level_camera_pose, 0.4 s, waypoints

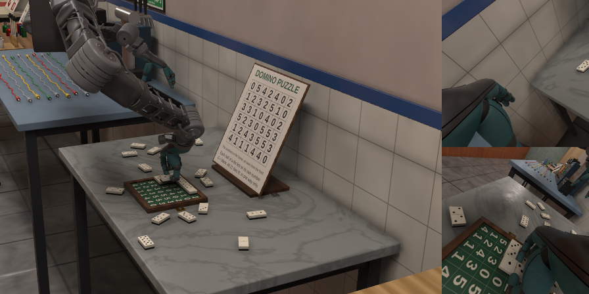R -136 721 1716, 1 100 -5, -45 5 89, 11, tips 17 29 107, 17 64 109, 6 45 62, -10 43 55. L -237 600 2365, 0 100 0, -99 0 -15, 96, tips 15 12 123, 21 -106 124, 4 -106 125, -13 -107 122. Camera 755, 1 34 94, 100 -2 0
R466680679501600495455505589011t500500500i500500500m500500500r500500500 L441650841500600500401500485096t500500500i500500500m500500500r500500500

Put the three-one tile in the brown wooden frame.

R466682680504600495456506590000t500505498i501492496 L441650841500600500401500484096
